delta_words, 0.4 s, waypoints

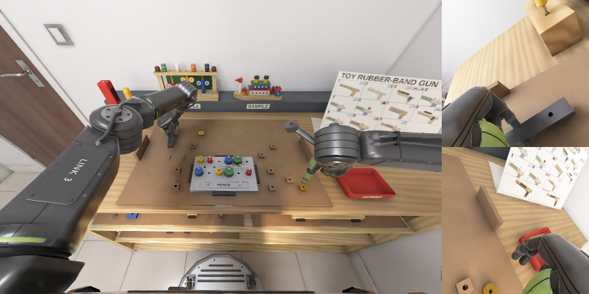R 290 391 259, 0 100 -1, 83 0 55, 69, tips 15 6 124, 23 90 125, 6 90 125, -10 40 66, -21 40 59. L -232 449 524, 0 100 0, 98 0 20, 8, tips 15 -31 124, 15 -63 125, 7 -45 63, -10 -43 56, -22 -42 51. Base. Head 0 46. Camera 492, 0 72 69, 100 0 0

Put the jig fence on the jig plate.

R near 1 tipaway 0 close 24t500510500i500490500m500492500r500500499l500500499 L right 30 up 40 near 30 cw 16 close 8t504471488i505530486m500500500r500500500l501501501 B500501500
